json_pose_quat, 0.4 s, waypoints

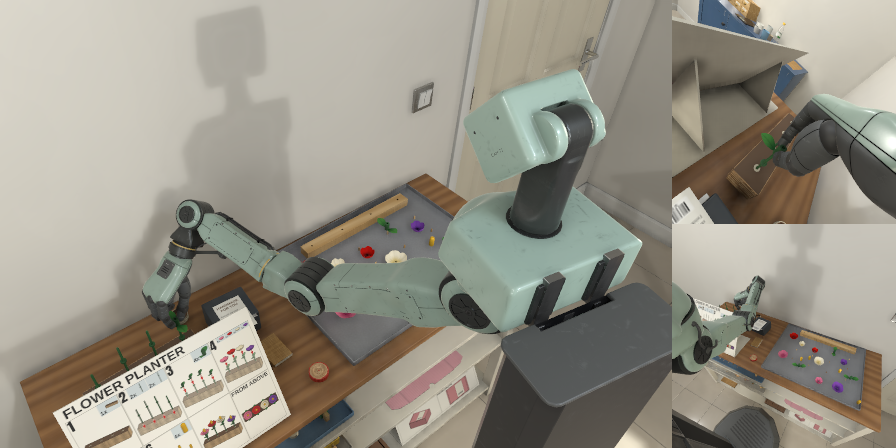R 568 468 167, -8 8 -99, -51 85 11, 0, tips 19 42 148, 21 69 150, 8 53 83, -13 50 73. Base. Camera -337 438 1215, 68 -30 -67, -41 -91 -1
{"arm": {"position": [0.568, 0.468, 0.167], "rotation": [0.029, 0.265, -0.963, -0.048], "gripper": 0.000, "thumb": [0.019, 0.042, 0.148], "index": [0.021, 0.069, 0.150], "middle": [0.008, 0.053, 0.083], "ring": [-0.013, 0.050, 0.073]}, "base": [0.000, 0.000, 0.000]}

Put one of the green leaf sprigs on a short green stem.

{"arm": {"position": [0.568, 0.466, 0.146], "thumb": [0.020, 0.044, 0.148], "index": [0.021, 0.065, 0.149], "middle": [0.008, 0.052, 0.083], "ring": [-0.013, 0.049, 0.074]}, "base": [0.000, 0.000, -0.001]}
